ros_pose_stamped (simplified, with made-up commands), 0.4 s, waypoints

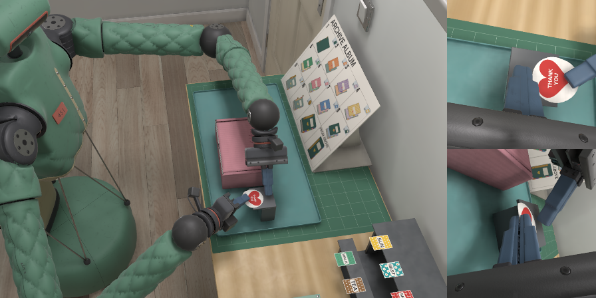R 744 -320 82, 61 73 -31, 37 8 93, 0. L 809 -292 91, 12 -70 -71, -99 -17 -1, 0. Base. Camera 742 -1093 1217, -5 64 -77, 100 7 0
right_pose: {position: {x: 0.7435, y: -0.3202, z: 0.0816}, orientation: {x: 0.363, y: 0.723, z: 0.571, w: 0.135}}
right_gripper: {position: 0.0003}
left_pose: {position: {x: 0.8089, y: -0.2916, z: 0.0905}, orientation: {x: 0.706, y: -0.597, z: 0.294, w: 0.244}}
left_gripper: {position: 0.0000}
base: {forward: 0.0000, left: 0.0000, turn_left: 0.000}

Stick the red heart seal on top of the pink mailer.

right_pose: {position: {x: 0.7457, y: -0.3200, z: 0.0919}, orientation: {x: 0.363, y: 0.723, z: 0.572, w: 0.136}}
right_gripper: {position: 0.0002}
left_pose: {position: {x: 0.8089, y: -0.2921, z: 0.0875}, orientation: {x: 0.706, y: -0.597, z: 0.293, w: 0.242}}
base: {forward: 0.0000, left: 0.0001, turn_left: 0.000}
